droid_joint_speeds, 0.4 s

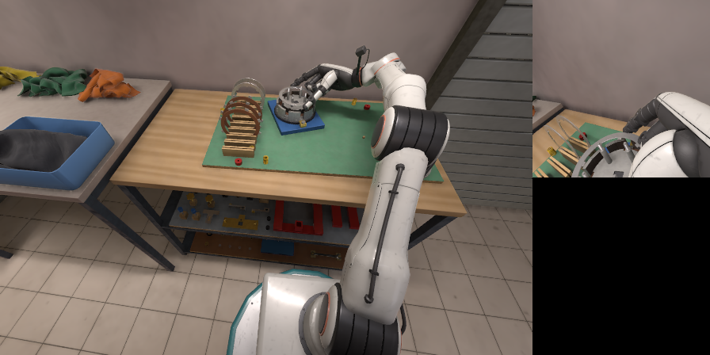R joints 13 46 58 40 89 -57, 788 100 871, -27 79 -55, 95 32 1, 90, tips 21 -9 177, 22 140 178, 9 64 89, -14 61 80, -31 59 72. Torso joints 253. Base. Head 5 52. Camera 18 163 1313, 62 6 -78, 9 -100 0

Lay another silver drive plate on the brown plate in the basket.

[0.00, 0.02, 0.03, 0.02, -0.03, -0.04, 0.45, 0.000, 0.000, 0.000, 0.000, 0.000, 0.000, 0.000, 0.000, 0.000, 0.000, 0.000, 0.000, 0.000, 0.000, 0.000, 0.000, 0.000, 0.000, 0.000, 0.00, 0.00]
